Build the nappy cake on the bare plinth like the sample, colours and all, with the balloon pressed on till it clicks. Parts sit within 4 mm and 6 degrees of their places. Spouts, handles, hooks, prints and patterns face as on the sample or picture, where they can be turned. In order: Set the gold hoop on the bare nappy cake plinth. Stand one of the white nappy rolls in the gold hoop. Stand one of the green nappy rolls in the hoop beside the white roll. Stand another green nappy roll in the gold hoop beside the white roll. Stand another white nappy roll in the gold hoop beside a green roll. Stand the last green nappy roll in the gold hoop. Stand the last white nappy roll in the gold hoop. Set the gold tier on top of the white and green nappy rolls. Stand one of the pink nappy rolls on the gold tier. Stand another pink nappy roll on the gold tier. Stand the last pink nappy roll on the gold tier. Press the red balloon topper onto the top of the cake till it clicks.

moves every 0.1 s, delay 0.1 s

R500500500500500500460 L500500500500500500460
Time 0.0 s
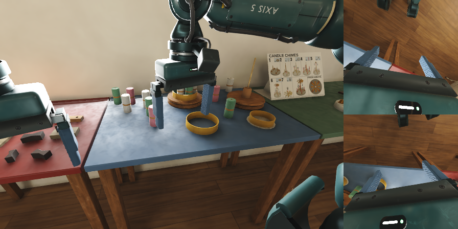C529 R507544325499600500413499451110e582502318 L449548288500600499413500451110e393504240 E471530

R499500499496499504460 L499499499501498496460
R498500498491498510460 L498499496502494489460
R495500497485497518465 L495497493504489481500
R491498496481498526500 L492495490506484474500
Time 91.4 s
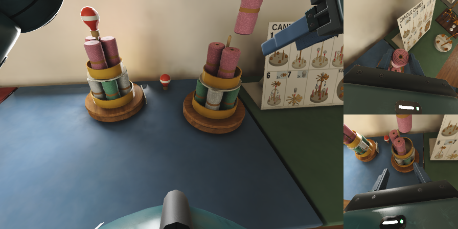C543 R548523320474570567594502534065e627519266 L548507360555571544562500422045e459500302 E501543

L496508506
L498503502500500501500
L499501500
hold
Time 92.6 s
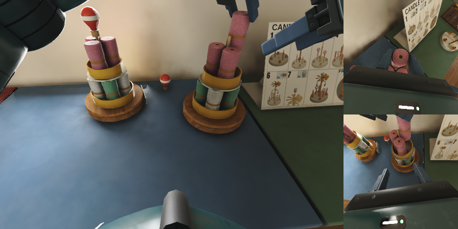C543 R548523320474570567594502534065e627519266 L547523363555571544562500422045e454506306 E501543

L500524500
L500519500
L500517500
L500516500
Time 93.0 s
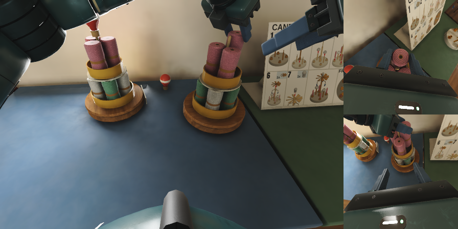C543 R548523320474570567594502534065e627519266 L547533363555571544562500422045e450511308 E501543

L500515500e496503501
L500511500
L500507500
L500504500
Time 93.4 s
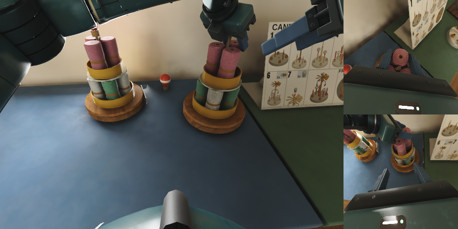C543 R548523320474570567594502534065e627519266 L547539363555571544562500422045e449512309 E501543

hold
hold
L500500500500500500510
L500500500500500500509
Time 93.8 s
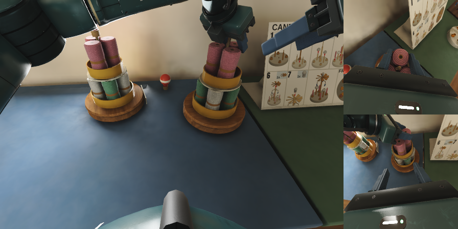C543 R548523320474570567594502534065e627519266 L547539363555571544562500422046e449513309 E501543

hold
hold
L500495500
L500485500
L497478503500497500500
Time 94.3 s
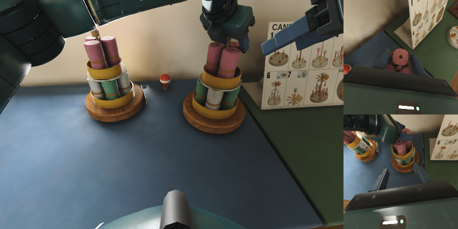C543 R548523320474570567594502534065e627519266 L547539363555571544562500422054e449513309 E501543

L491477509500494500500
L482483518500490500500
L470493527500487500500
L462505533500485500500
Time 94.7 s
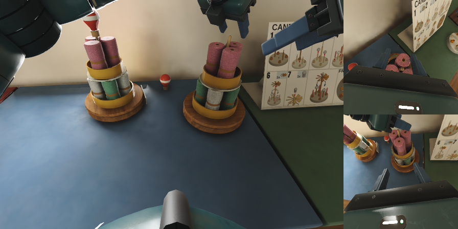C543 R548523320474570567594502534065e627519266 L543530367551571548569500428054e450508307 E501543

L459515534500484499500
L460523531500484500512
L460528528500484500500
L462532526500484500500
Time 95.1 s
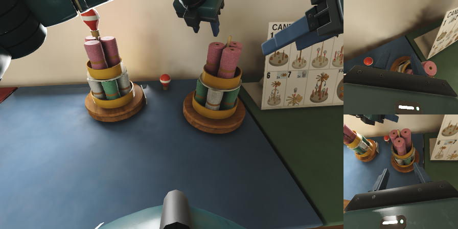C543 R548523320474570567594502534065e627519266 L526535381539571559584499445055e443510308 E501543

L463535524500483500500
L465537522500483500500
L466538520500484500500
L468541518500484500500
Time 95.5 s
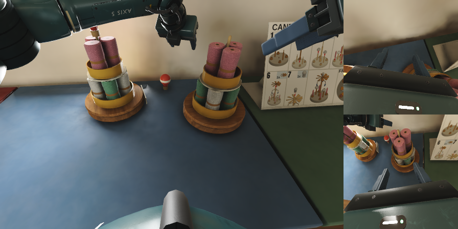C543 R548523320474570567594502534065e627519266 L510550392523571566595499468066e437515310 E501543

L470542516500484500500
L476539513500486501500
L483532509500489501500
L490522505501493500500
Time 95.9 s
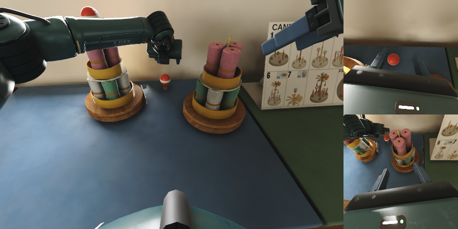C543 R548523320474570567594502534065e627519266 L497568399508571570600499490066e436522311 E501543

L495512503501496500500
L498506502500498500500
hold
L500500500
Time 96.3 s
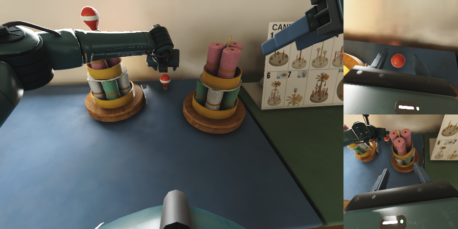C543 R548523320474570567594502534065e627519266 L494574400502571571600499498066e437526312 E501543

hold
hold
L500507500e502498500
L500515500e502503501
L500522500
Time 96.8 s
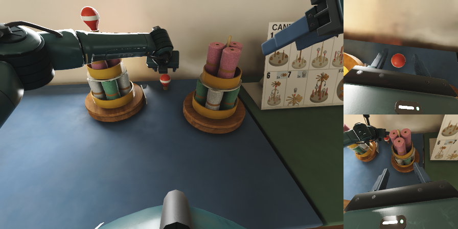C543 R548523320474570567594502534065e627519266 L494577400502571571600499498066e437525312 E501543

L501525499
L500522499
L500516500500500500469
L500510500
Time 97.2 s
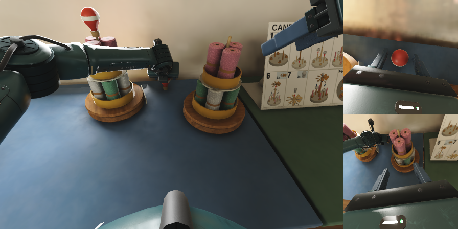C543 R548523320474570567594502534065e627519266 L494586400502571570600499498066e438530313 E501543

L500505500
L500502500
hold
hold
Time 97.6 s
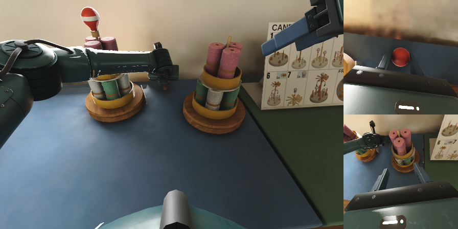C543 R548523320474570567594502534065e627519266 L494588400502571571600499498044e438532313 E501543

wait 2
L501489498
L503476495
L508461489
L512454482
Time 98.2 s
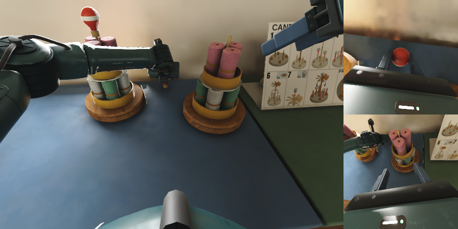C543 R548523320474570567594502534065e627519266 L495583399502571571600499498044e438529313 E501543

L515450479
L517451478499501500500
L520451478499506500500e502472492
L523452479500512500500e499474491
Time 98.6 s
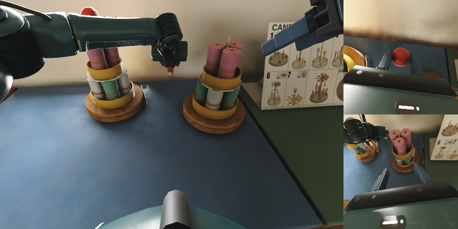C543 R548523320474570567594502534065e627519266 L501563391503571570600499497044e437518310 E501543

L524452480500516500500
L525453480500516500500
L527453480500516500500
L529454480500517500500
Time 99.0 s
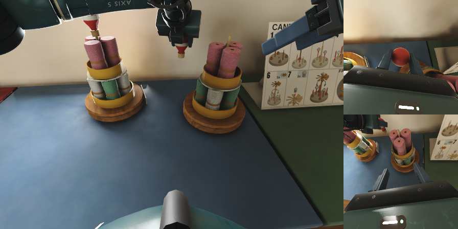C543 R548523320474570567594502534065e627519266 L511542382517571568597499477044e437508307 E501543

L531456479500517500500
L534460478500517500500
L537466475500516500500
L539475472500515500500
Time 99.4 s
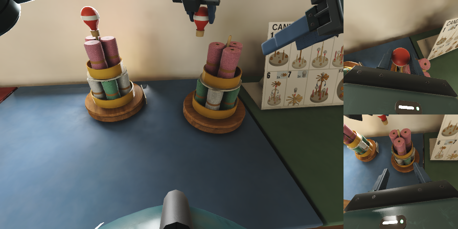C543 R548523320474570567594502534065e627519266 L525522373533571562588500453044e442502304 E501543

L533487473500513500500
L525499478500510500500
L515503486500507499500
L508504492
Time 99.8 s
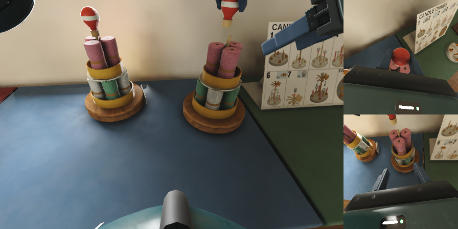C543 R548523320474570567594502534065e627519266 L539516362544571554577500437044e449500303 E501543

L503502497500501500500
hold
hold
hold
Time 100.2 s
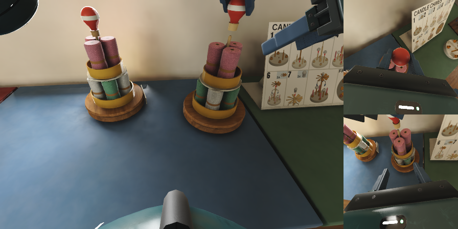C543 R548523320474570567594502534065e627519266 L541517359546571553575500434044e449500303 E501543

hold
L500503500
L499506500
L499507500
L500506500
L500506500
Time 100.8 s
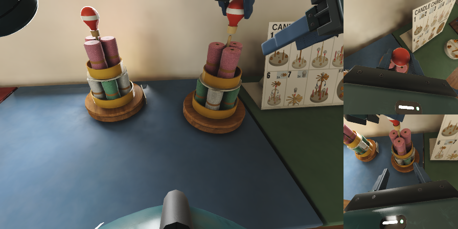C543 R548523320474570567594502534065e627519266 L541519359546571553575500434044e448501304 E501543

L500506500
L500506500
L500506500
L500506500
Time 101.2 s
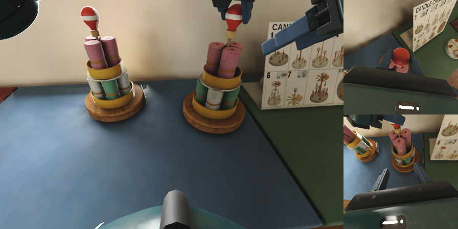C543 R548523320474570567594502534065e627519266 L541521359546571553575500434044e448502304 E501543

L500505500
hold
hold
hold
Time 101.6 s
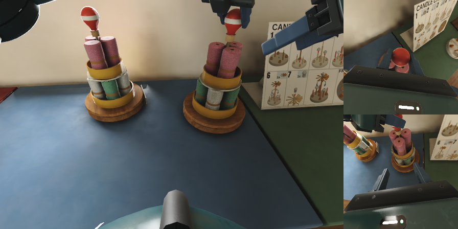C543 R548523320474570567594502534065e627519266 L541523359546571553575500434044e447503305 E501543

L500503500
L500505500
L500507500
L500509500
L500511500
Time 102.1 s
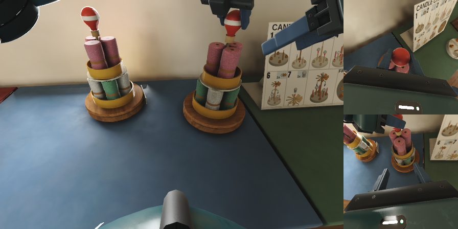C543 R548523320474570567594502534065e627519266 L541524360547570554575500434044e447503305 E501543

L500513501
hold
L501513501
hold
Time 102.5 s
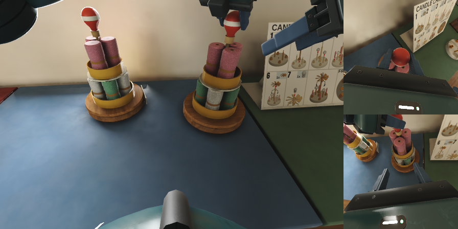C542 R548523320474570567594502534065e627519267 L541524360547569554575500434044e446503306 E501543

hold
L500508500
L500503500
L500501500
L500499500
L500498500
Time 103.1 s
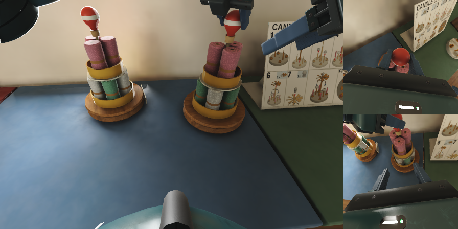C543 R548523320474570567594502534065e627519266 L540524359547571553575500434044e446503305 E501543

hold
hold
L500498499501500500522
hold
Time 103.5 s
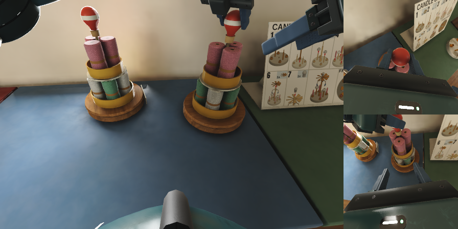C543 R548523320474570567594502534065e627519266 L541524359546571553575499434045e447503305 E501543

hold
L499501501
hold
hold
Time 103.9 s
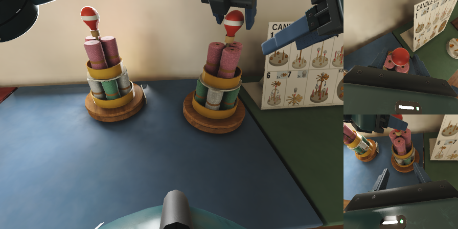C543 R548523320474570567594502534065e627519266 L540524359546571553575500434066e447503305 E501543

L500495500
L500486500
L499477498
L497470495
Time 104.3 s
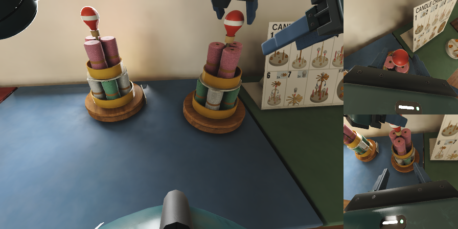C543 R548523320474570567594502534065e627519266 L540520359546571553575500434066e447502304 E501543

L491468489
L483468479499501500500
L476471472
L472477467
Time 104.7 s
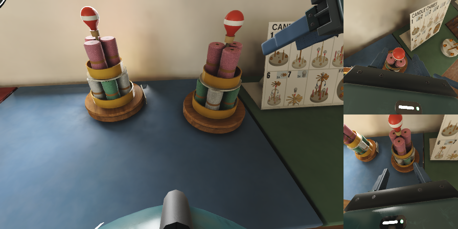C543 R548523320474570567594502534065e627519266 L535506353547571553575500434066e445496301 E501543

L471483465e466486487
L471487465
L475491469
L482494477
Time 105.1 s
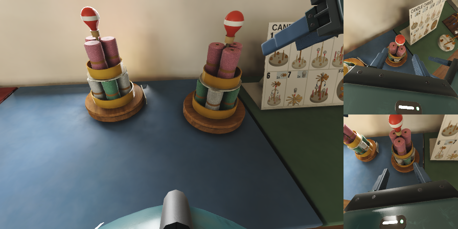C543 R548523320474570567594502534065e627519266 L523499338547571553575500434066e431491296 E501543

L489496486
L493497492
L497499496
L499500499
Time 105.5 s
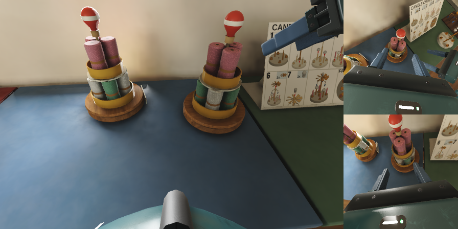C543 R548523320474570567594502534065e627519266 L518497332546571553575500434066e425489293 E501543

L500500500
hold
hold
hold
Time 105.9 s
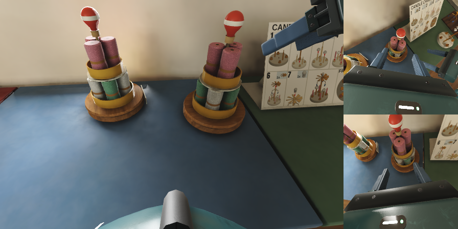C543 R548523320474570567594502534065e627519266 L518497332546571552575500434066e425489293 E501543

hold
hold
hold
hold
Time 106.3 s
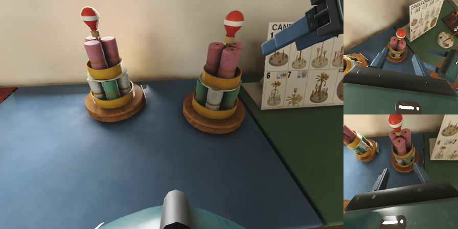C543 R548523320474570567594502534065e627519266 L518497332546571552575500434066e425489293 E501543

done
